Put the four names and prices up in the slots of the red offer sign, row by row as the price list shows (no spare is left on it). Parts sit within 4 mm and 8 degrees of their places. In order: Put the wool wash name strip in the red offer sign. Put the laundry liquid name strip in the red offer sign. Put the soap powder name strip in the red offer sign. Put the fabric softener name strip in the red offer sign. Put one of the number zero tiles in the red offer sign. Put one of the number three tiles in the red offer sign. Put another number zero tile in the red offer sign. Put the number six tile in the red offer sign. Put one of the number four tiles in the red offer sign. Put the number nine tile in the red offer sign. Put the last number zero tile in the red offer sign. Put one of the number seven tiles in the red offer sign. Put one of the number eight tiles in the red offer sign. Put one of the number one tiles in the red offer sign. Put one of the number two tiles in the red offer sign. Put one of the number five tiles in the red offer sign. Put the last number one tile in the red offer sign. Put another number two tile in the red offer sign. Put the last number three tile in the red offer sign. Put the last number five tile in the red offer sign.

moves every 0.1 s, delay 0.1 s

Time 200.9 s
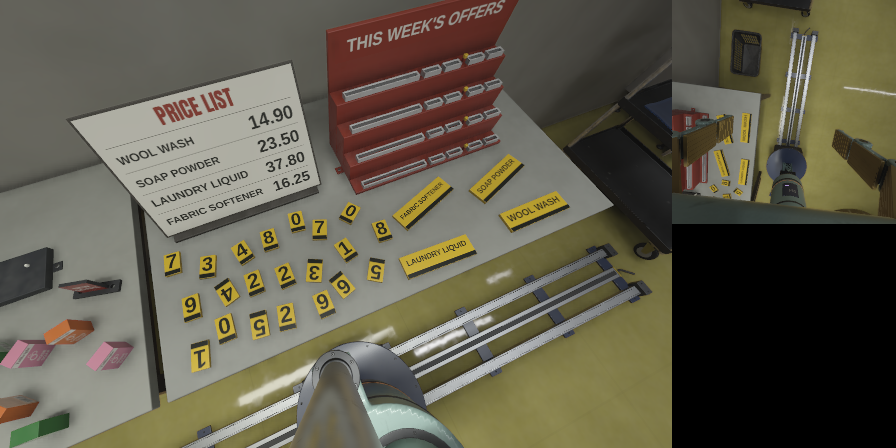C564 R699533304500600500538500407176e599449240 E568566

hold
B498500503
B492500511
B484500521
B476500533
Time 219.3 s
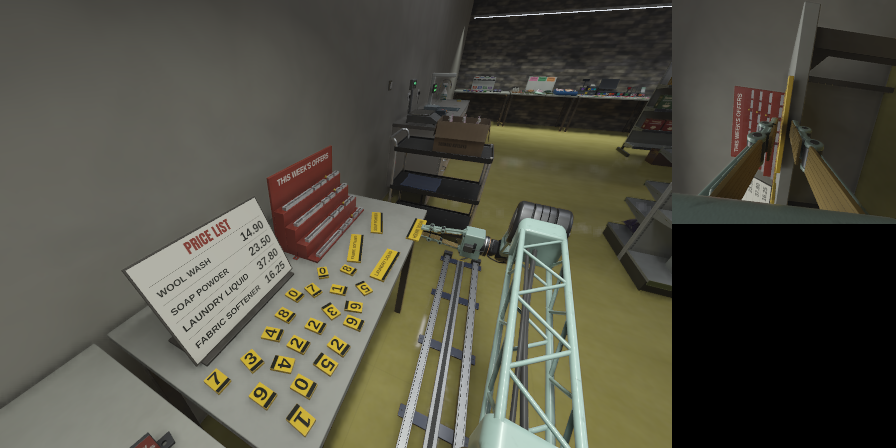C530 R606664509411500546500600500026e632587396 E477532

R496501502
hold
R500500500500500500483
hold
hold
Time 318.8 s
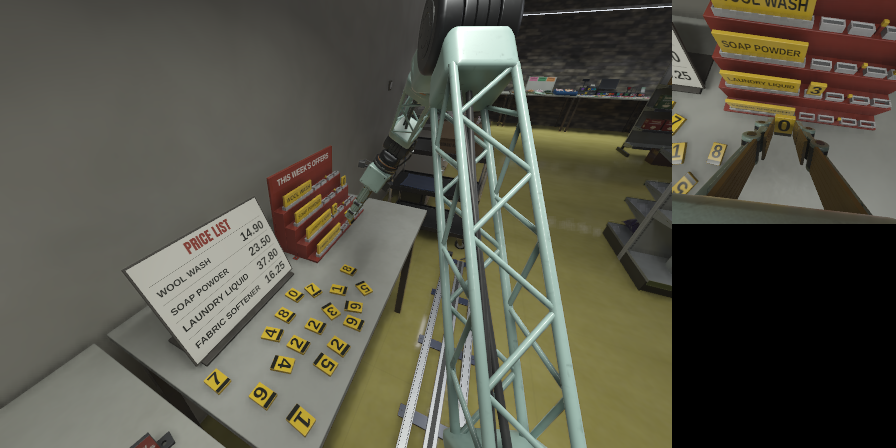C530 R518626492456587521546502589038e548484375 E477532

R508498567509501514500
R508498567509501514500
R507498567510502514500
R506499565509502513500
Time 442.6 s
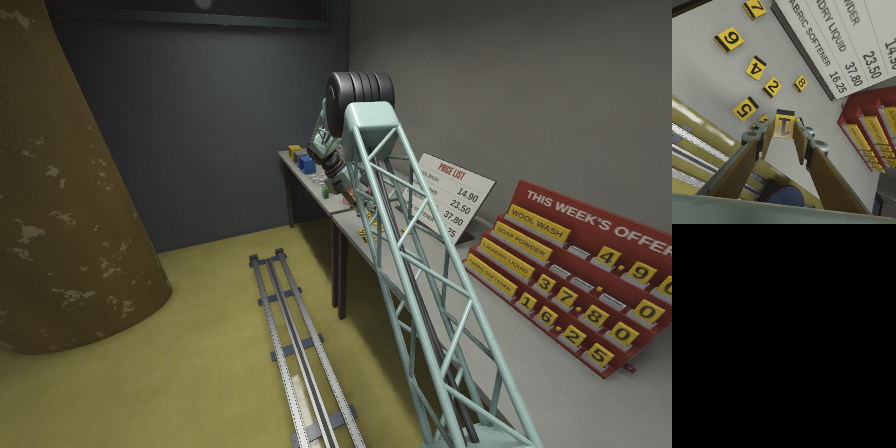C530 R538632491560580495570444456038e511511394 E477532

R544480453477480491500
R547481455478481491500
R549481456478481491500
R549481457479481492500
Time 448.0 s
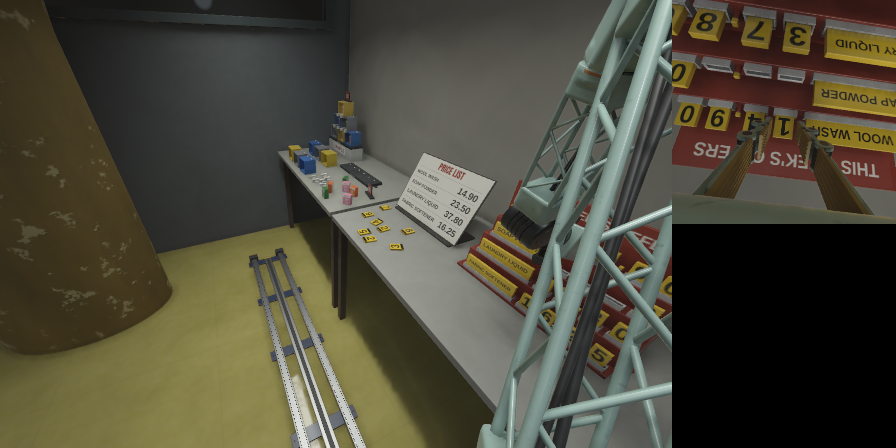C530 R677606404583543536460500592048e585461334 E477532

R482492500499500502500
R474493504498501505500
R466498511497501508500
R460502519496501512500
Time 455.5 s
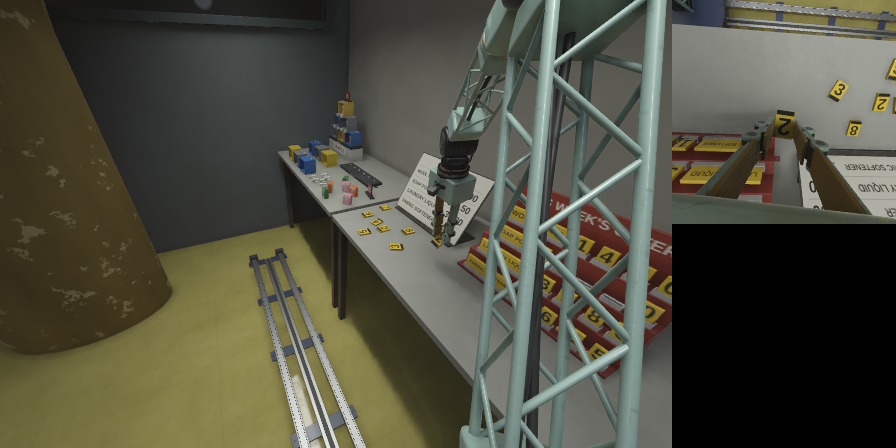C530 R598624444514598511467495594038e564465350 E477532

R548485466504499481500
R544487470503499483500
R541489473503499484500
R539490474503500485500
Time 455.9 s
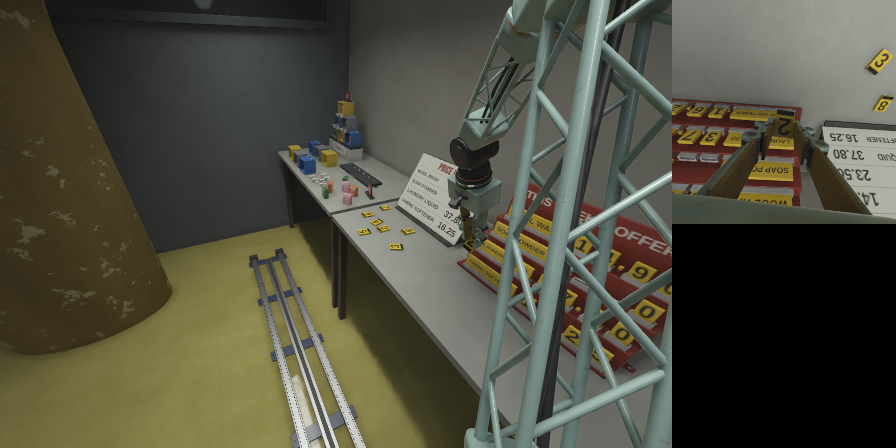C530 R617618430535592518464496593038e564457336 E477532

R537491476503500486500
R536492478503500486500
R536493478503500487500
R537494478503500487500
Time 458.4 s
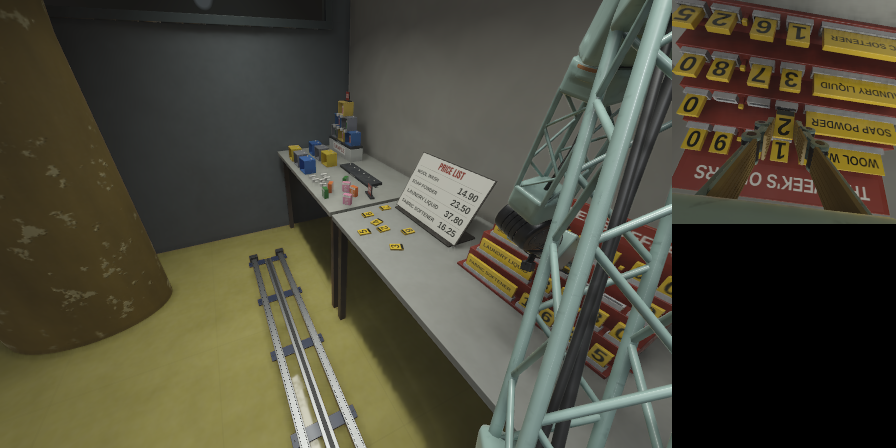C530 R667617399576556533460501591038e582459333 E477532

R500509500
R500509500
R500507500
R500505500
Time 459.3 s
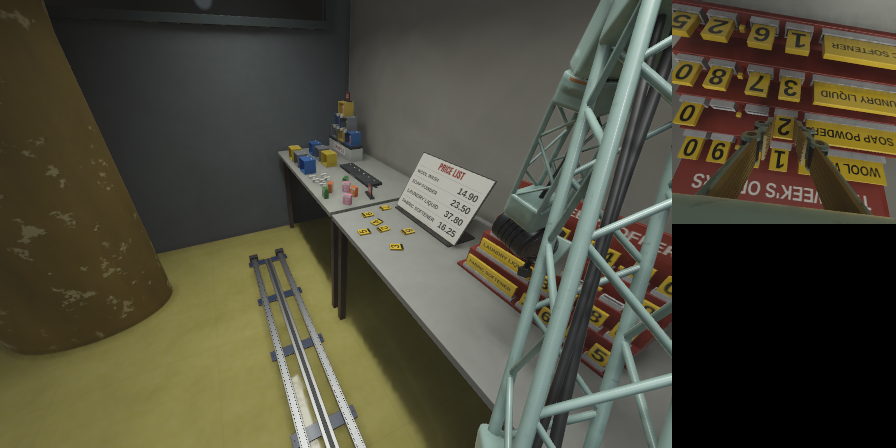C530 R667621399576555533460501592038e584462338 E477532

hold
hold
R499497500
R496495499
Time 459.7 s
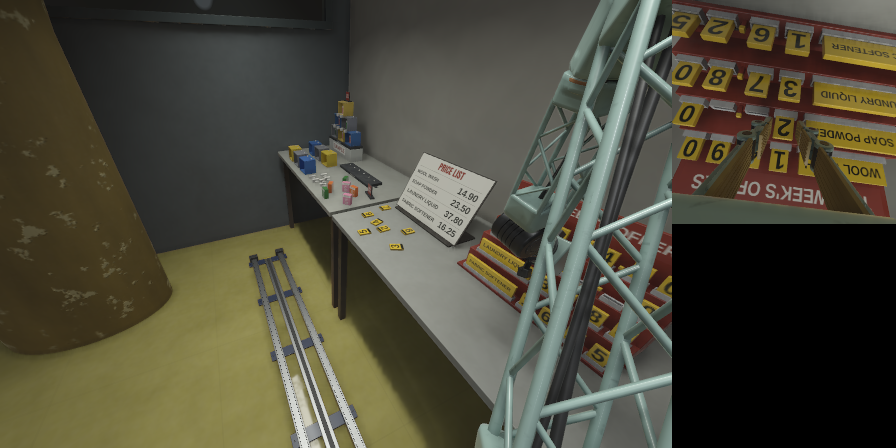C530 R667621399576555533460501592048e584462338 E477532

R491492498500501501500
R487491498502502501500
R480491501506506501500
R473494507511510502500
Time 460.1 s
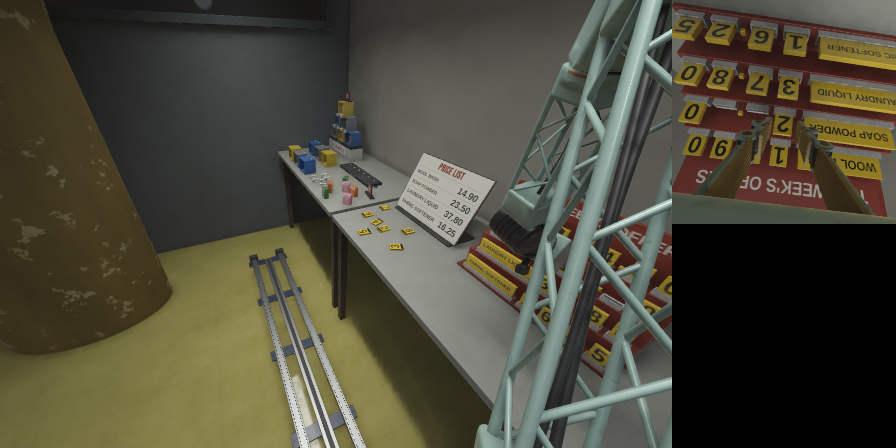C530 R664618399576556533461500592048e581460335 E477532

R466500516517515503500
R463505523522519504500
R460511530526523505500
R458513532528525505500
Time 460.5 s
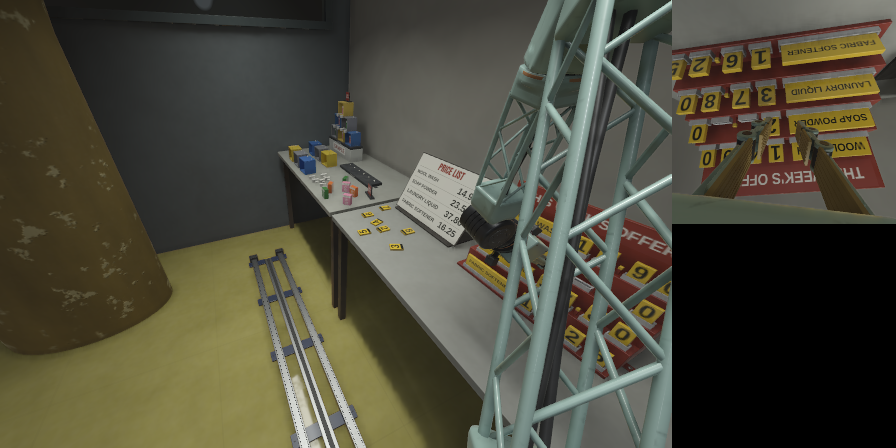C530 R651617404580552530480476595048e570462343 E477532

R458515534529526505500
R458514535530526506500
R458514535531526506500
R459513534530525506500
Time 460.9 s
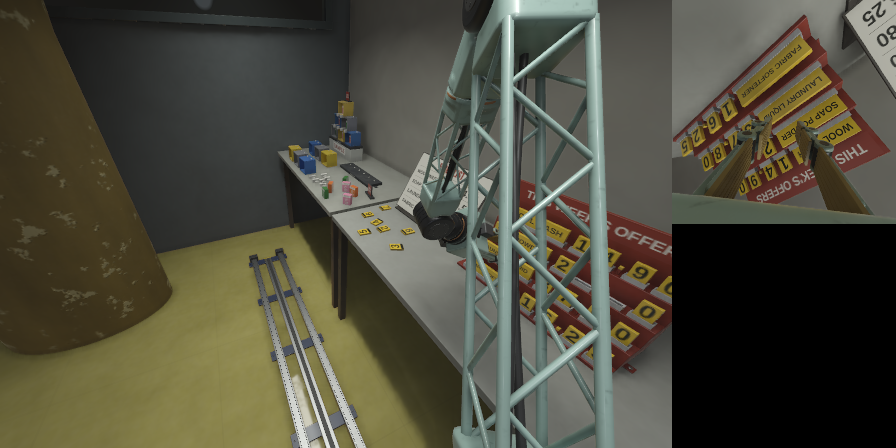C530 R633623418586548519517439577048e556472361 E477532

R459513534530525506500
R459513534530525506500
R459513535530525506500
R460513534530525506500
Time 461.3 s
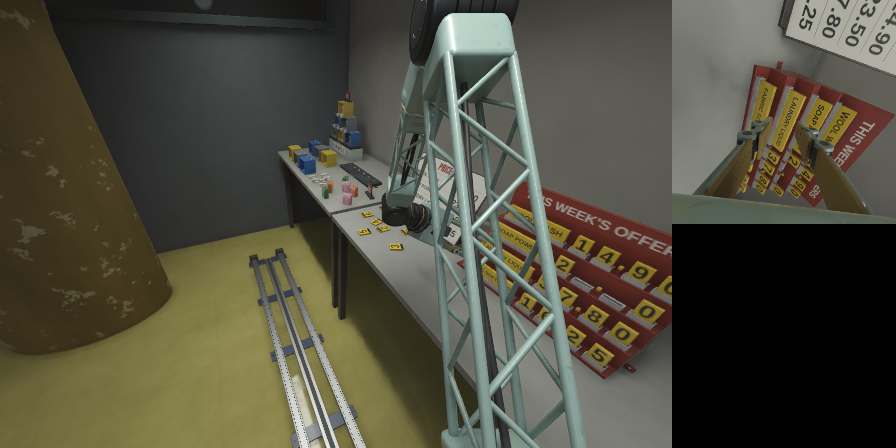C530 R616628432587549507544416532048e542482373 E477532

R460512534531525506500
R460512534531524506500
R460512534530524506500
R461512534530524506500
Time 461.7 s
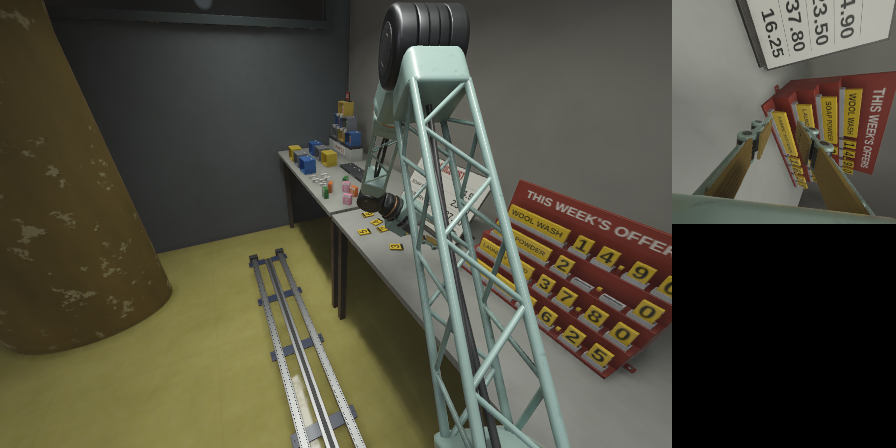C530 R599634446584554497552418476048e533491381 E477532

R461512534531524506500
R462512533531524506500
R462511533531524506500
R463512533531524506500
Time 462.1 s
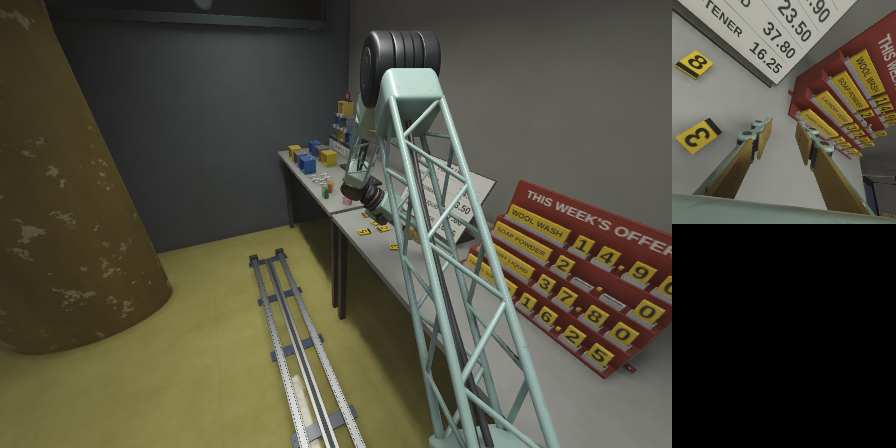C530 R581639460578563493539443427048e526499387 E477532

R464512531530523506500
R467512528527521506500
R474513523522517505500
R481512517517512504500
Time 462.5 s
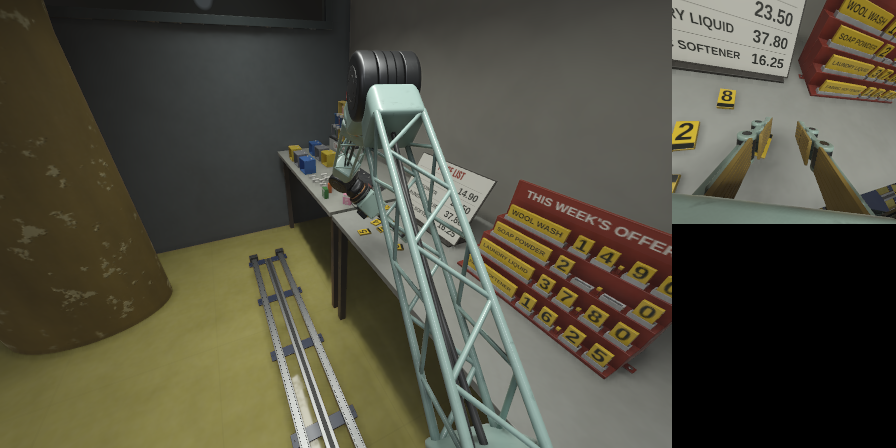C530 R566644473571571494510481402048e521505392 E477532

R489511511511507503500
R495509505507503502500
R499507502
R500504500
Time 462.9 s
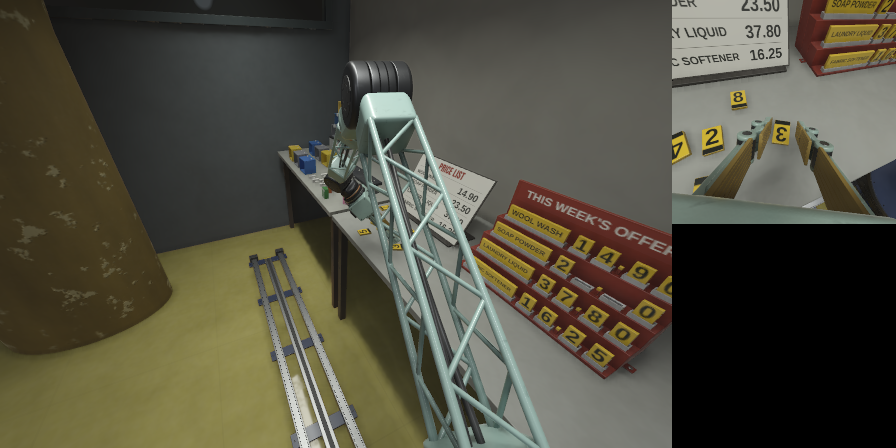C530 R560649478567574497497499400048e518508393 E477532

hold
hold
hold
R501503500
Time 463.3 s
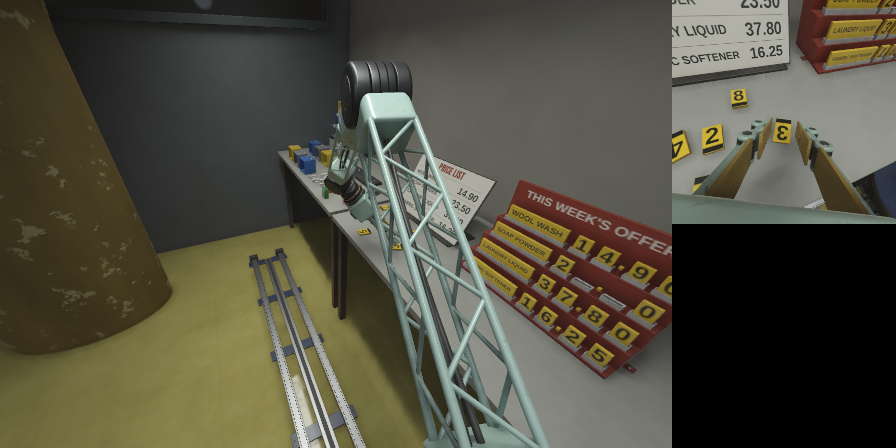C530 R559650478567574498497500400048e518508393 E477532

R500507501
R500512501
R499515500
R500515500
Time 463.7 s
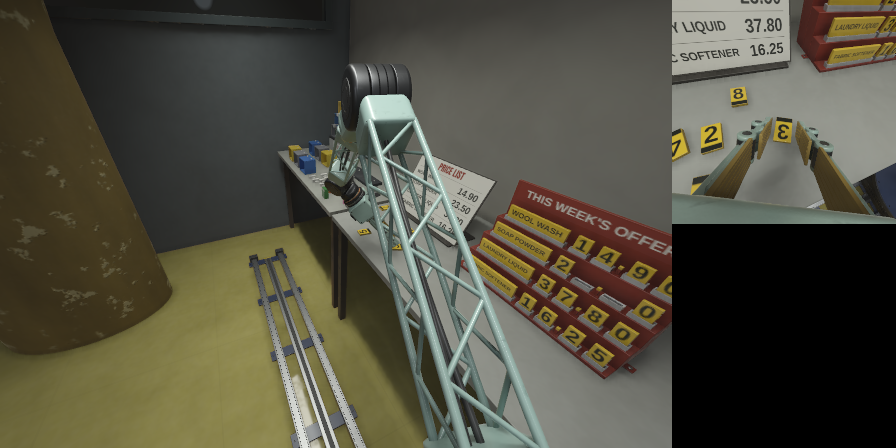C530 R560652478567574498497500400048e518510394 E477532

R500514500500500501500
R500509500
R500504500
R499501500
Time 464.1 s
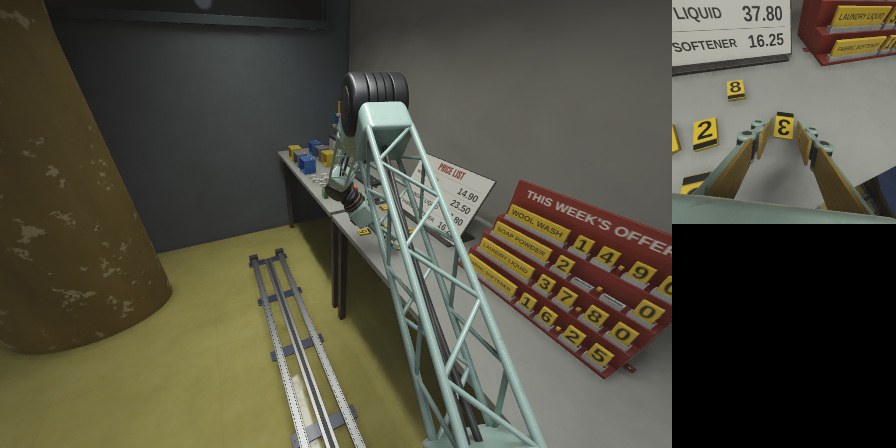C530 R560658478567574498497500400048e518513396 E477532

R500500500500500500488
R500500500
hold
hold
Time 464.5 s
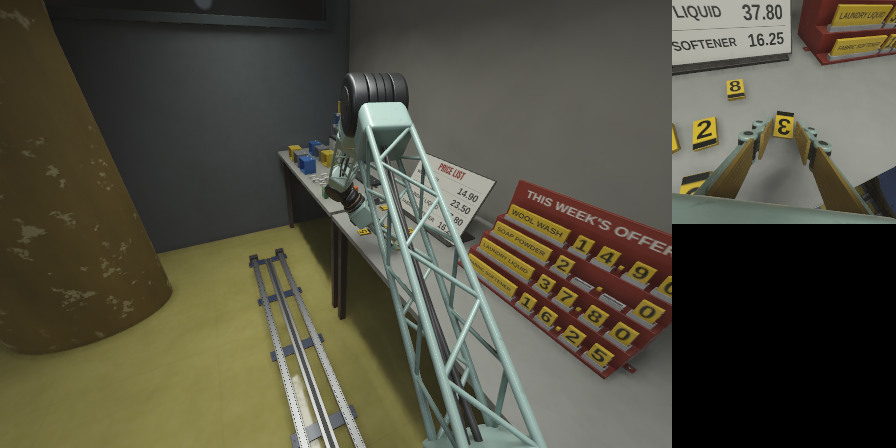C530 R559658478567574498497500400039e518513397 E477532

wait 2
R500498500
R500494500
R500489496498498500500
R500485491496496499500
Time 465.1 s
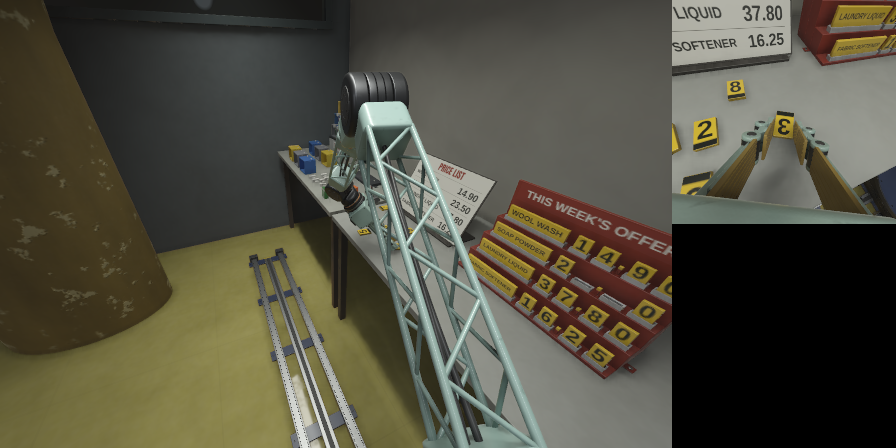C530 R559657478567574498497500400038e518513396 E477532

R501480482491491498500
R503477474486486497500
R506476464480481496500
R509478457476478495500
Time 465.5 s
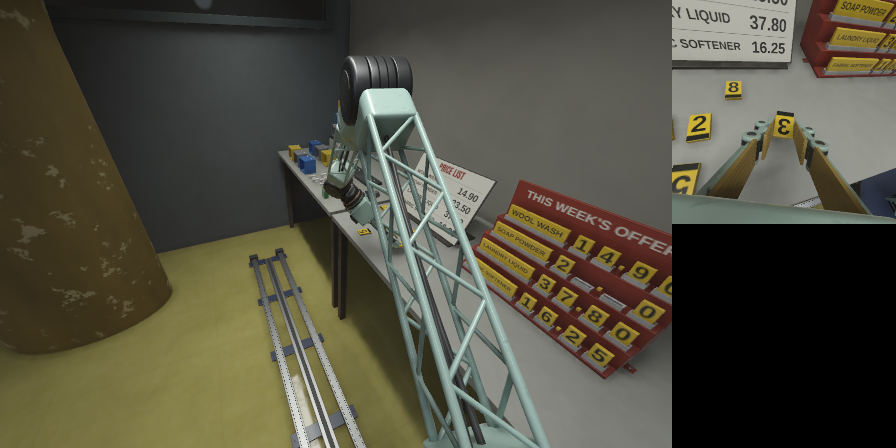C530 R560649472569573498510488401038e518505391 E477532

R513479453473476494500
R517478452471475494500
R520480452471474494500
R524480453471474494500
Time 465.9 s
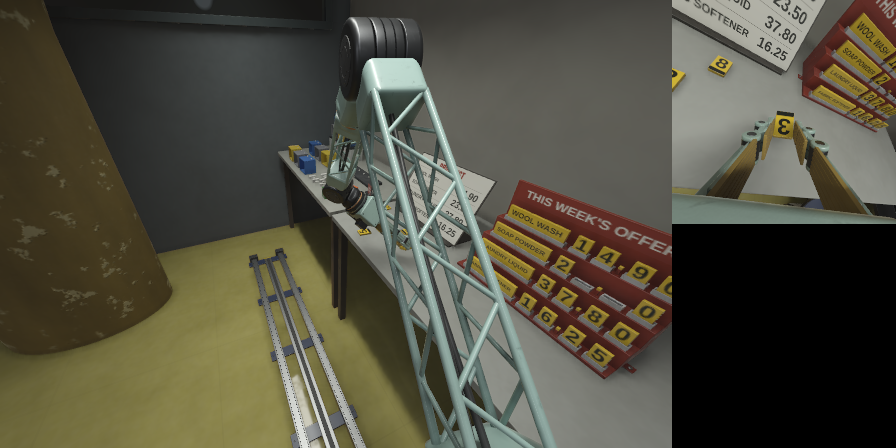C530 R565641453574567499541454421038e517492381 E477532

R527481455471474493500
R531481457470475493500
R535482458470475493500
R539482459471475493500
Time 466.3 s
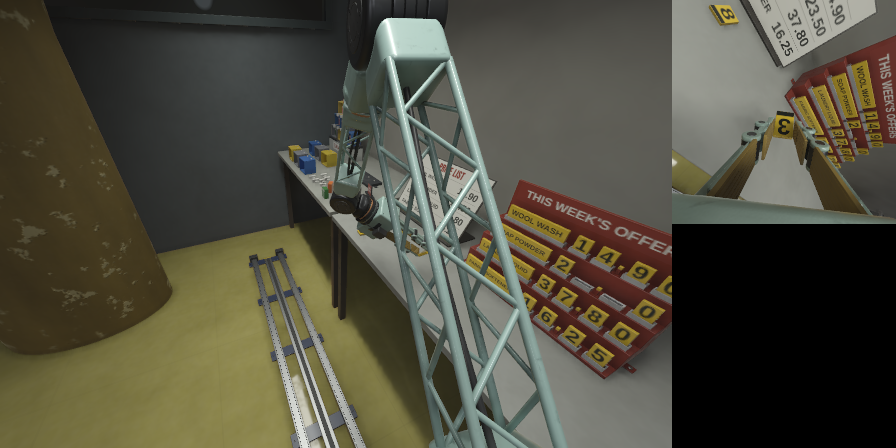C530 R576633434579561505559426466038e521481370 E477532

R543482461471474494500
R545482462471474494500
R549483464471475494500
R552484466472475493500
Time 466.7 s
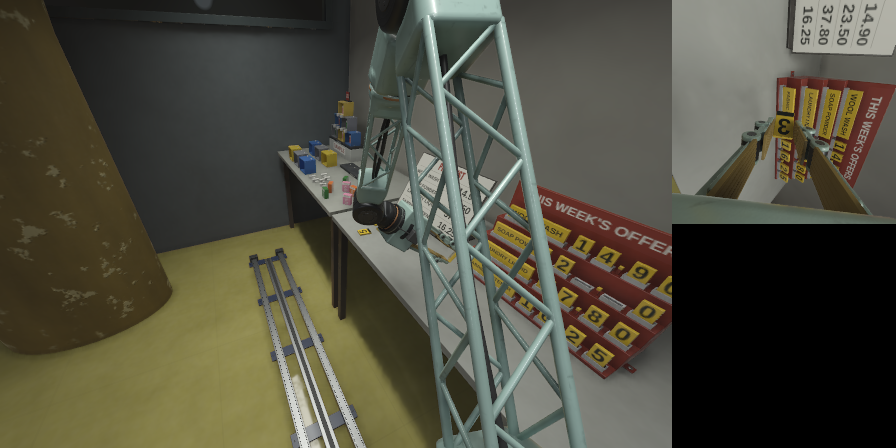C530 R593625418581558513554419522038e530470358 E477532

R556484468472475493500
R556485469473475494500
R555486473476477495500
R553488477478479495500
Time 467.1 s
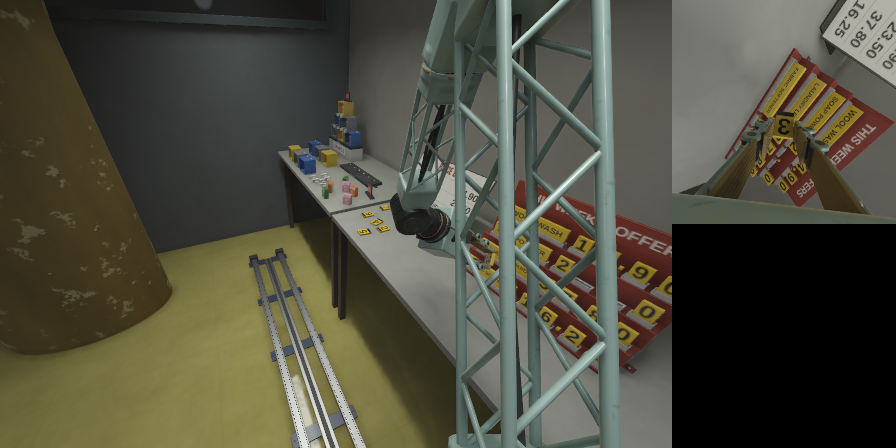C530 R615619405579558521530434568038e546460345 E477532

R550489480480481495500
R549490482481482495500
R548490483482483495500
R549491485483483496500
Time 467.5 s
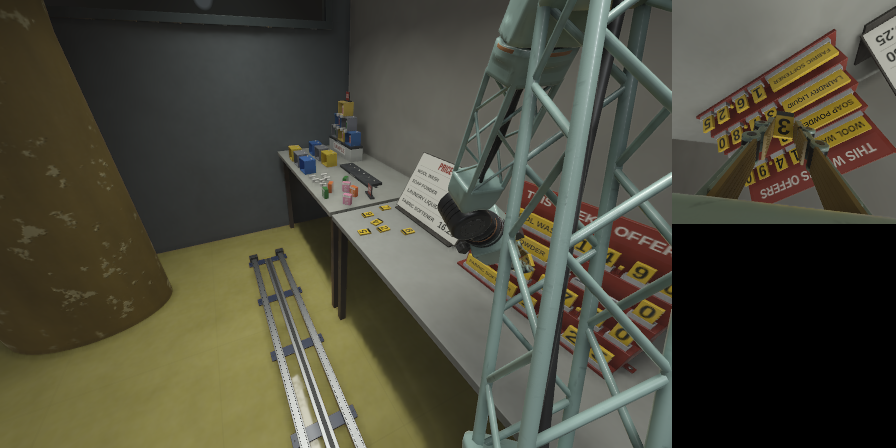C530 R636614396575560526503457590038e561454331 E477532

R549491486483484496500
R550491487483484496500
R550493489484484496500
R546496489486486496500
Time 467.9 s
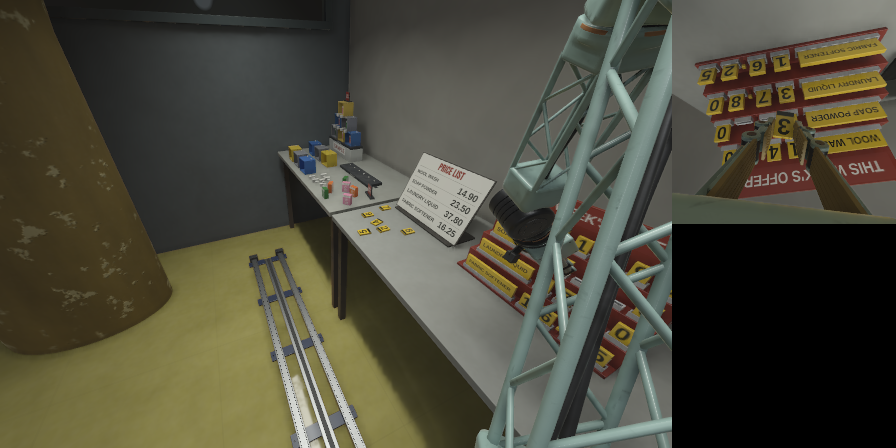C530 R656611389571564529478482596038e572451319 E477532

R537501492489489497500
R525504496493493497500
R514506499497497498500
R505506500499499499500
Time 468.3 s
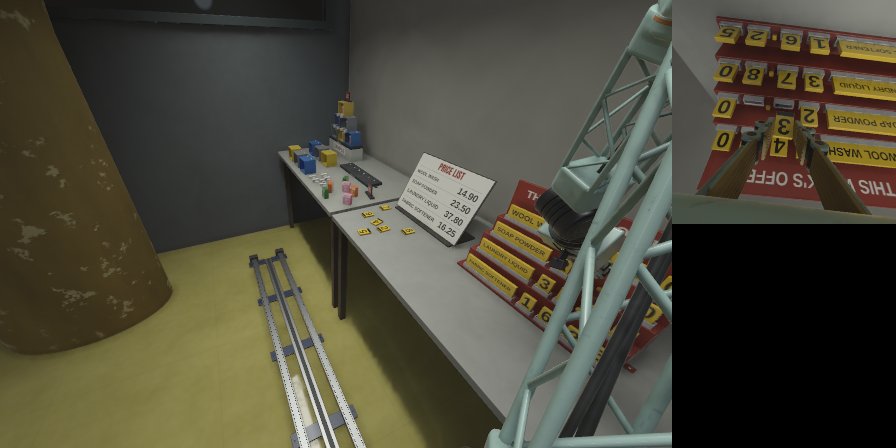C530 R671611386568566530461499592038e581451315 E477532

R502505500
R501504500500501499500
hold
hold
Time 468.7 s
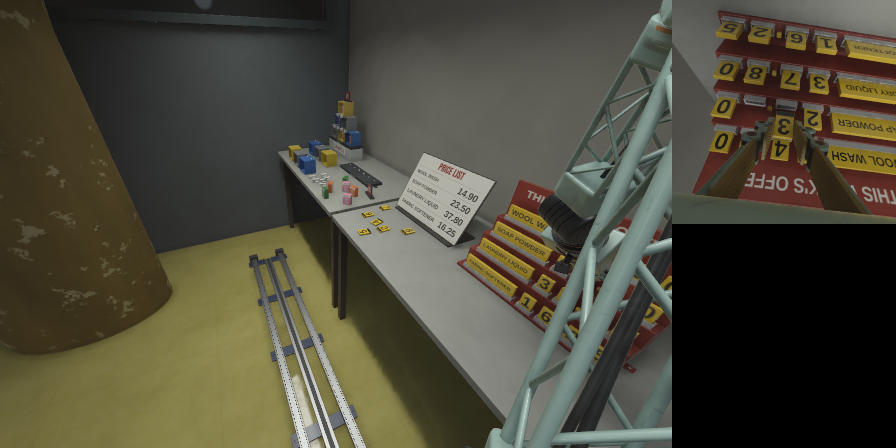C530 R673613386569566530460500592038e583452317 E477532

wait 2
R500500500
R500502500
R500504500499499500500
R500506500
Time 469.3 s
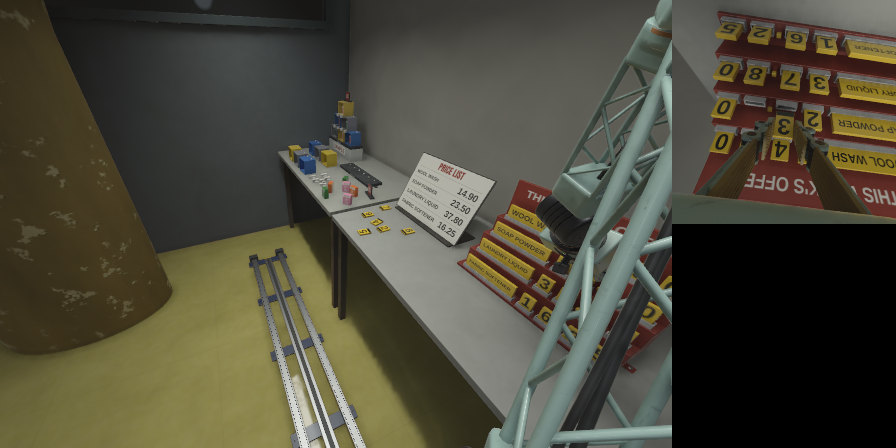C530 R673613386569566530460500592038e583452317 E477532

R500507500
R500509500
R500510500
R500509500
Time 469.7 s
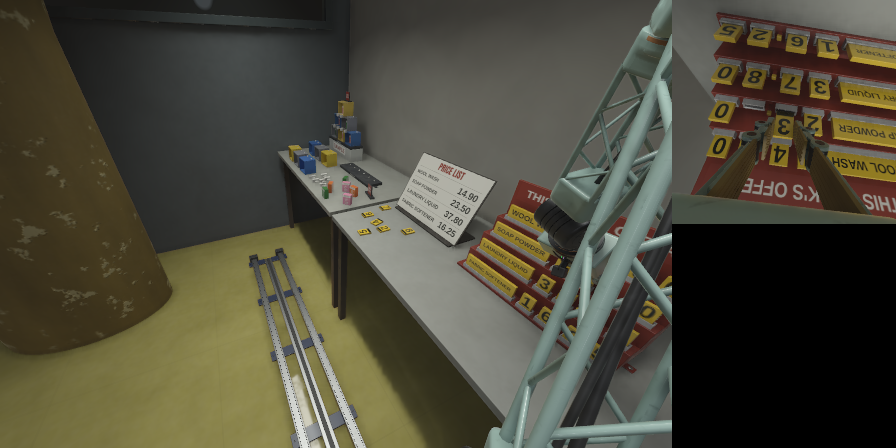C530 R673616386569566530460501592038e585454320 E477532

R500507501
R500504500
hold
hold
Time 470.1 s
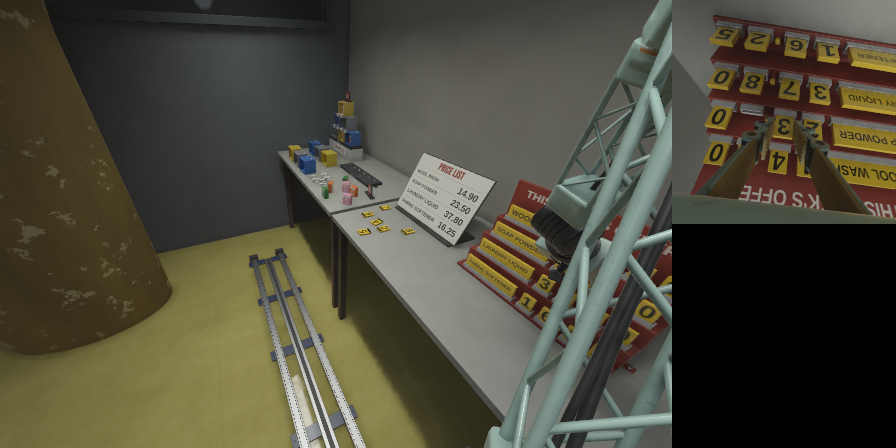C530 R673619386569566530460501592038e587455322 E477532

hold
R500500500500500500510
hold
hold
hold
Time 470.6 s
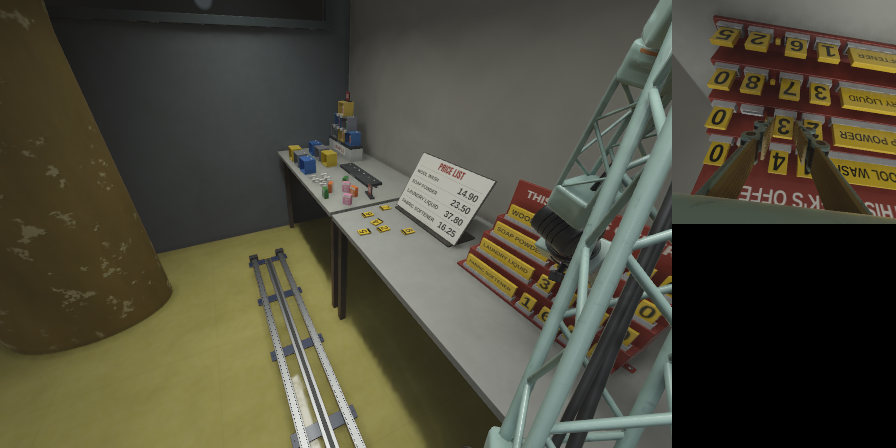C530 R673620386569566530460501591046e587455322 E477532

hold
R498498500
R496496499
R492492498
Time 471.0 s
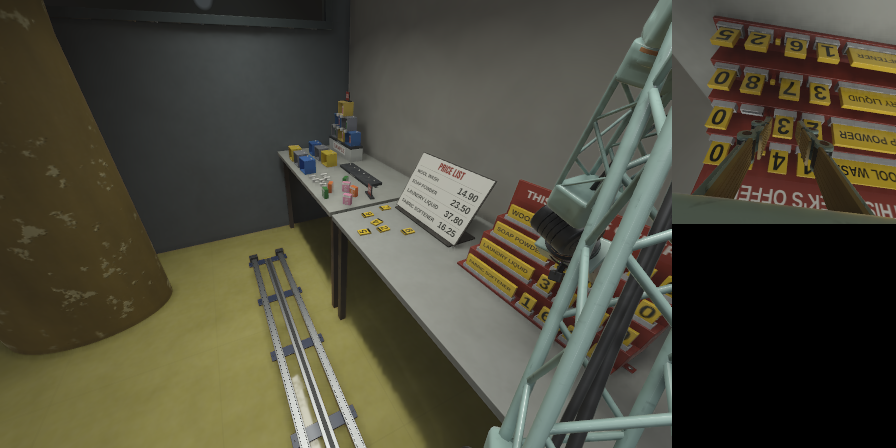C530 R672619386569566530460501591048e586455322 E477532

R489489499501501501500
R480488504504505502500
R473492511508508503500
R465497521512513504500
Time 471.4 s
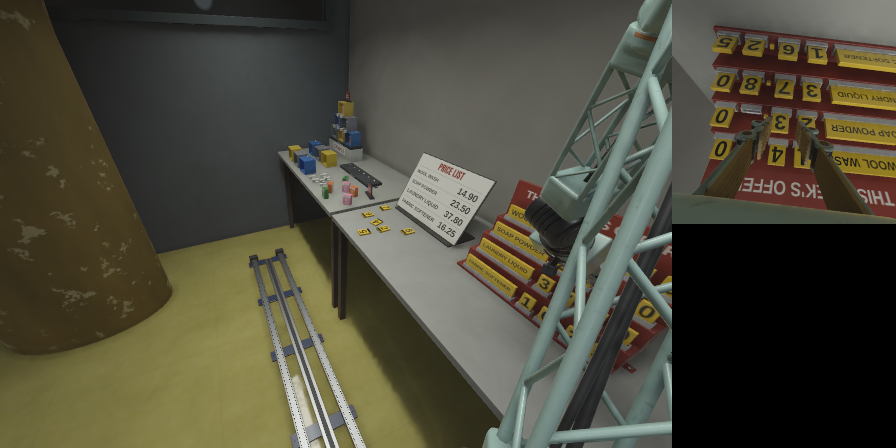C530 R666615386569566529464497593048e581453319 E477532

R460502528515517506500
R455508537518519507500
R454510540520521508500
R453512543521521508500
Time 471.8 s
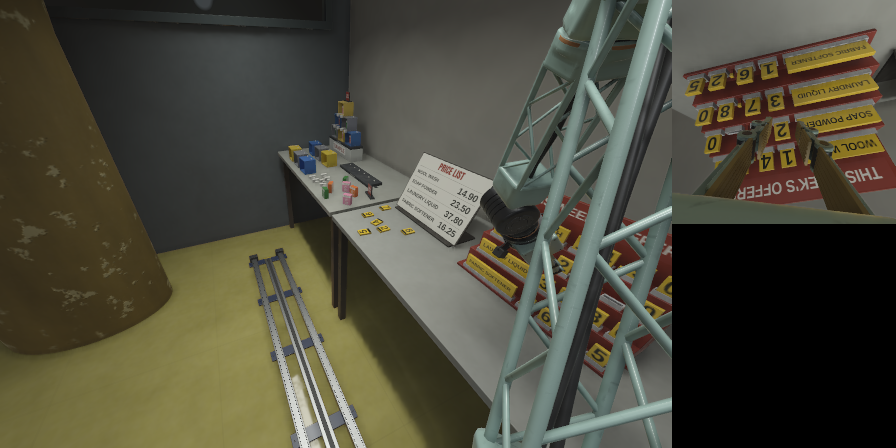C530 R651615397571565527485476596048e571454327 E477532

R451512544522522508500
R451513544522522508500
R451512544522522509500
R451512544522521509500
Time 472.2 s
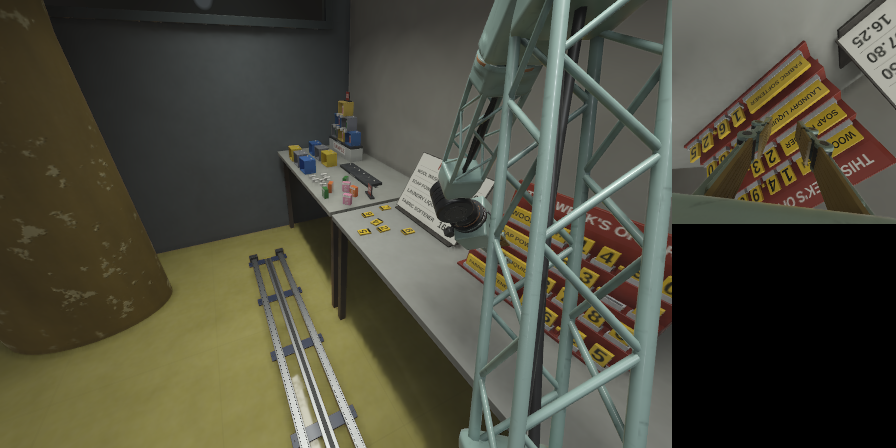C530 R629621417573565523523445580048e559460343 E477532

R451512545522521509500
R451512545522521509500
R452511544523522508500
R452511543523522508500
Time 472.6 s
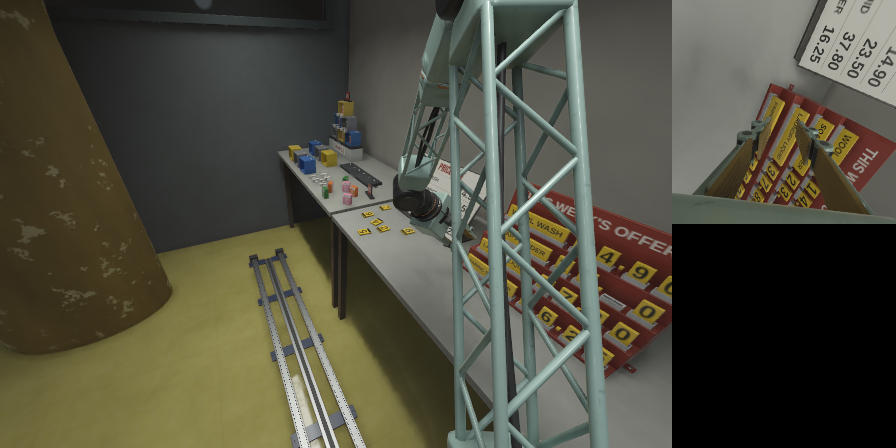C530 R608626435572566520552429547048e547468356 E477532

R452512544522521509500
R452511544522521509500
R452512544523521508500
R452512544523521508500
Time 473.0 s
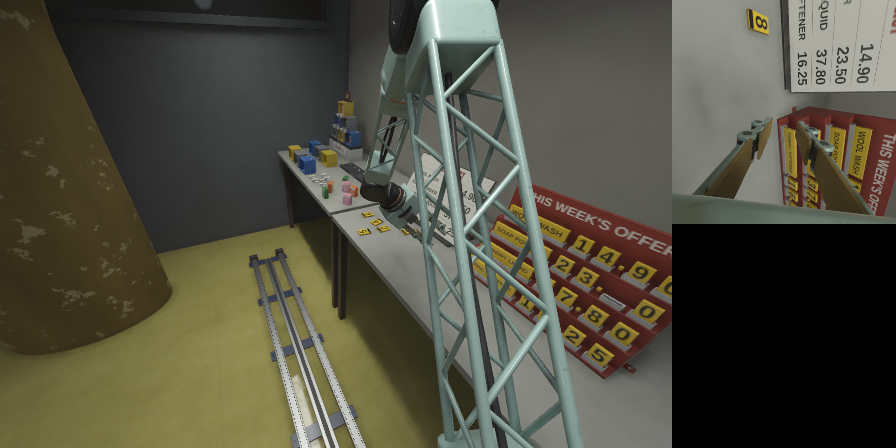C530 R588631453571568517569428503048e535477367 E477532

R452511544523521508500
R453511544523521509500
R453512544523521509500
R454511544523521508500
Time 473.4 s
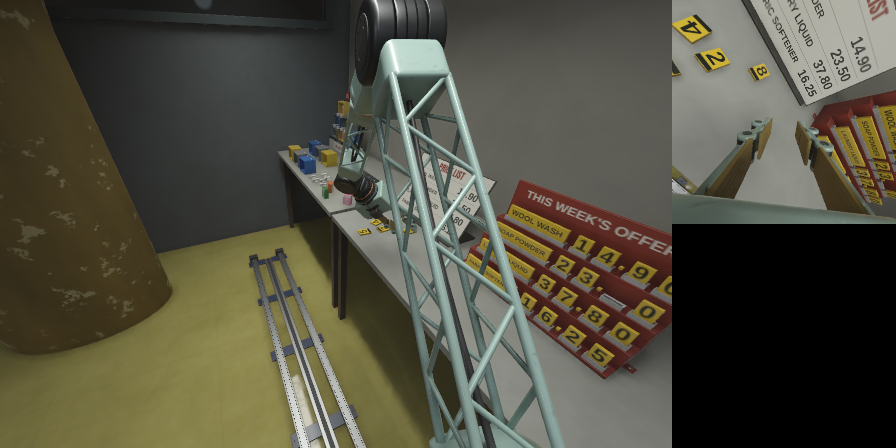C530 R567636471569571516569442458048e524488377 E477532

R452511544523521508500
R453511544523521508500
R454511544523520508500
R456512542522519507500
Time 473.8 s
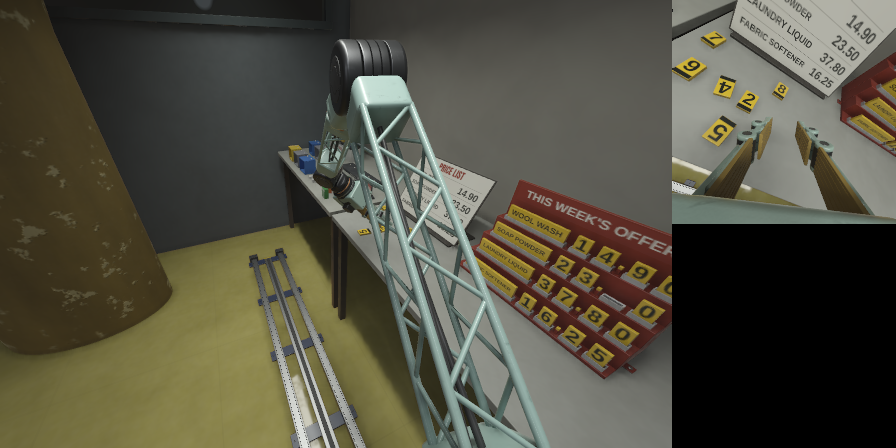C530 R547640489566573515554467422048e513501387 E477532

R460512538521518507500
R468513532517514506500
R477512525513510504500
R486511516509505502500
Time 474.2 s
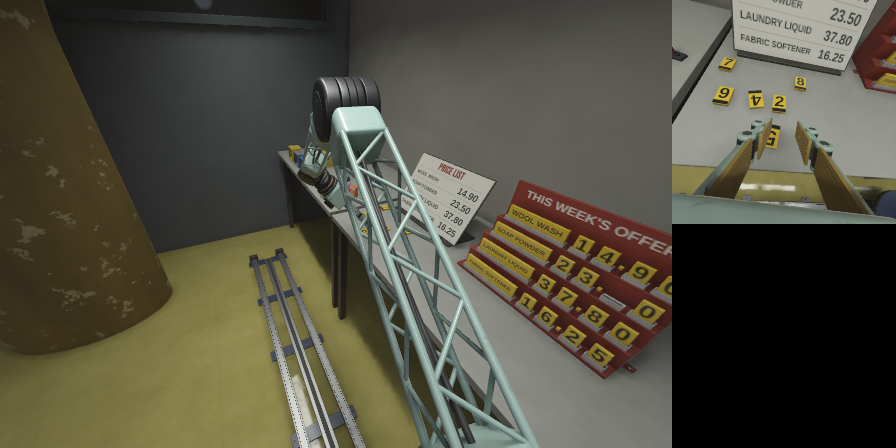C530 R531646503564575517533493406048e504515394 E477532

R494509508506502501500
R500506503503500501500
R502505501
hold
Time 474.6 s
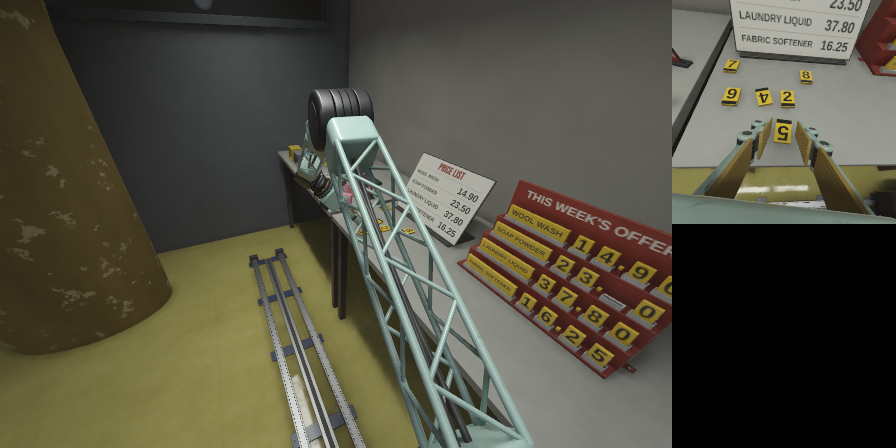C530 R528649506564574519528500404048e501520397 E477532

hold
hold
R500503500
R500507500
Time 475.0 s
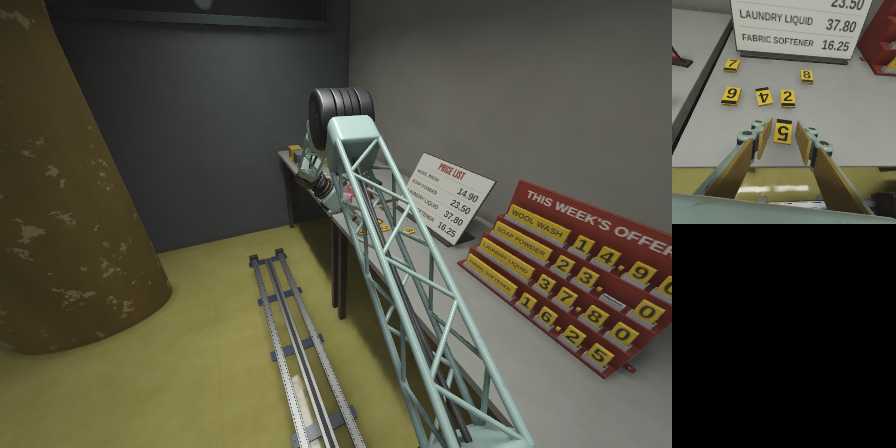C530 R528650506564574519529500404048e502520397 E477532

R500512500500499500500
R500515499
R500515499501499500500
R499514500
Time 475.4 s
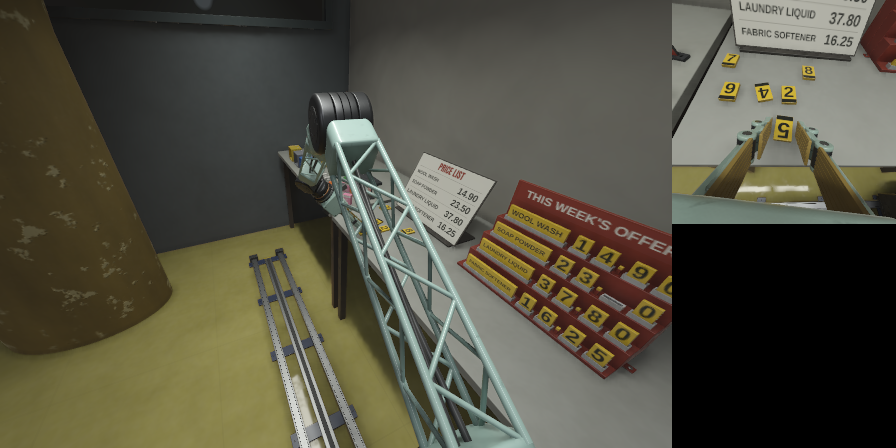C530 R528655506564574520530500405048e501522398 E477532

R500509500
R500505500
hold
R500500500500500500489
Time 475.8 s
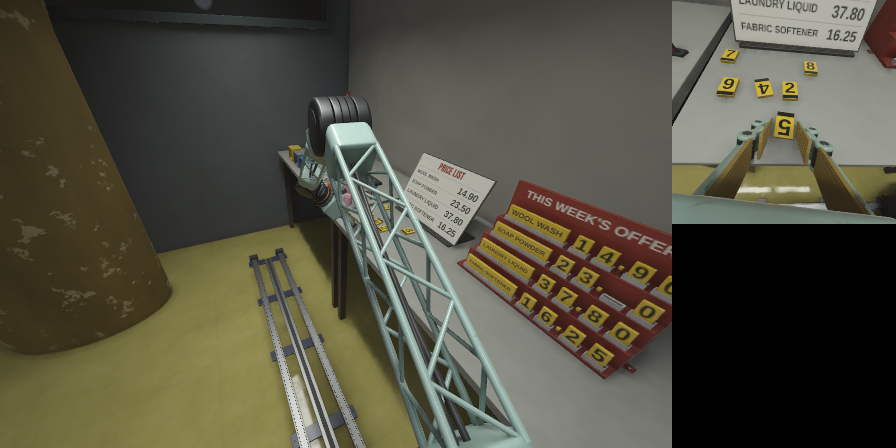C530 R528658506564574521530501405048e501524399 E477532

R500500500
hold
hold
R500500500500500500497
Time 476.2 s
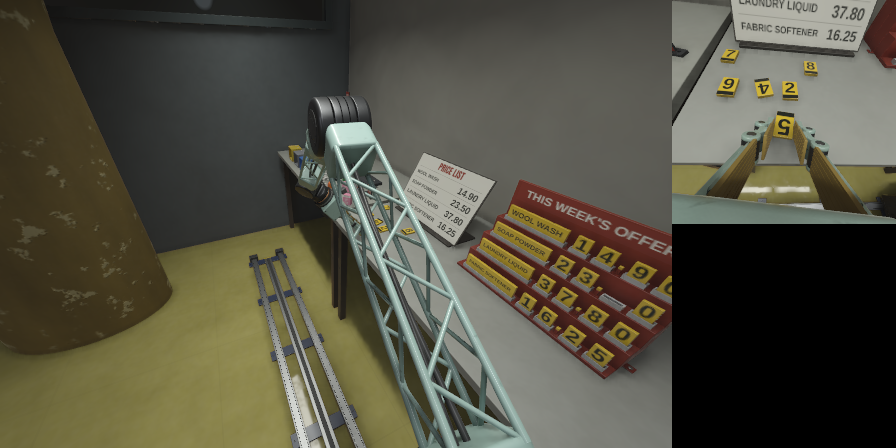C530 R528658506564574521530501405038e501524399 E477532

hold
R500500500500500500496
R500500500500500500508
hold
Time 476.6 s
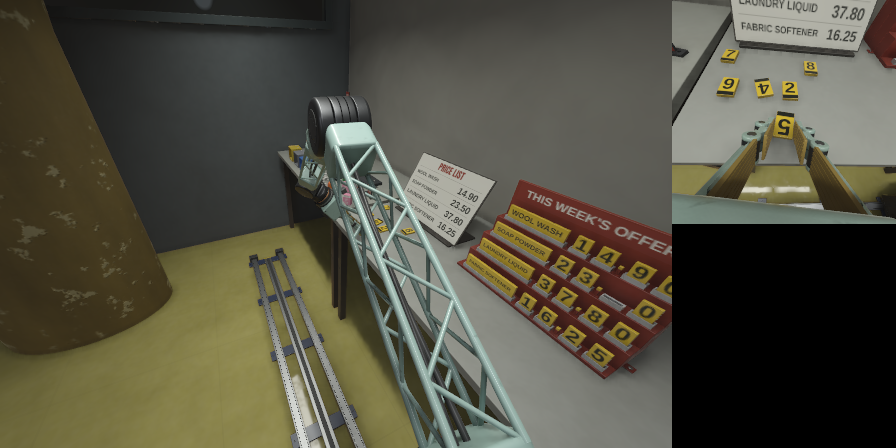C530 R528658506564574521530501405037e501524399 E477532

hold
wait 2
R500498500
R501494499
R502489495498498499500
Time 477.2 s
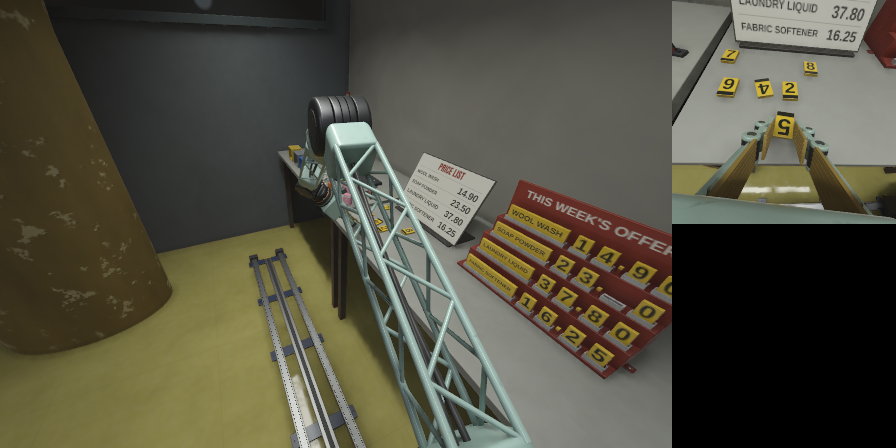C530 R528658506564574521530501405038e501524398 E477532

R505484490496495497500
R511480480492490495500
R517478470488486492500
R524478459483482489500
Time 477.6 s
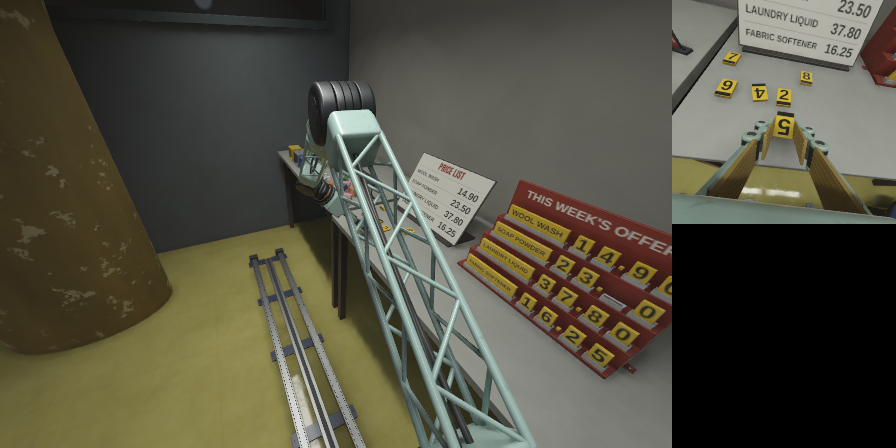C530 R531651500565572523541492409038e502517395 E477532

R529480451480479487500
R534481447477477485500
R537482446476476485500
R539482446475477486500
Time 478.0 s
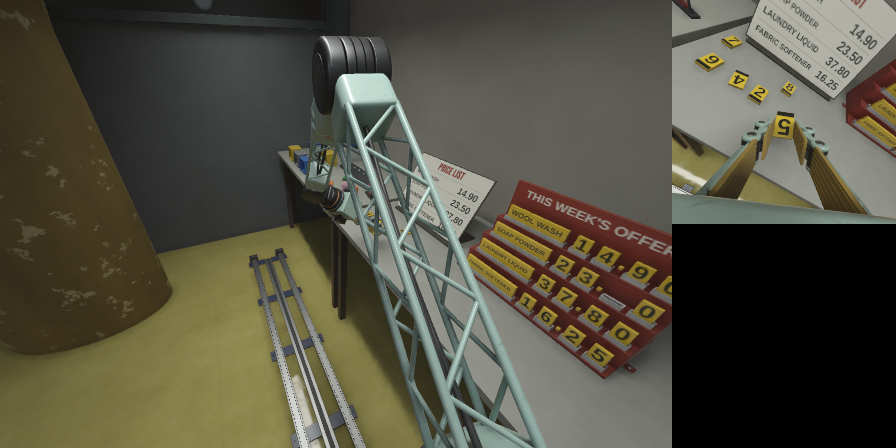C530 R543643480570566527564460434038e506500384 E477532

R541482447475478487500
R543483448476478487500
R544484449476478487500
R546484450476479487500
